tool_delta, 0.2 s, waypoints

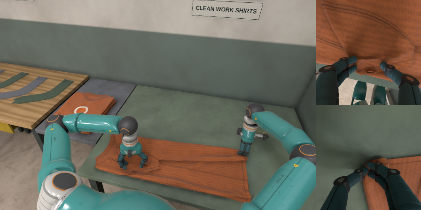R 403 766 647, -2 100 -7, -28 -7 -96, 0, tips 0 -8 146, 12 4 146, -12 4 147. L -107 750 558, 1 100 0, 100 -1 -3, 53, tips 0 36 146, 12 -34 147, -12 -34 147. Base. Camera 787, 0 60 80, 100 0 0

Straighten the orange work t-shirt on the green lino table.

R500500501t500532478i500476486m500473483 L500500509500500500501t500500500i500500500m500500500
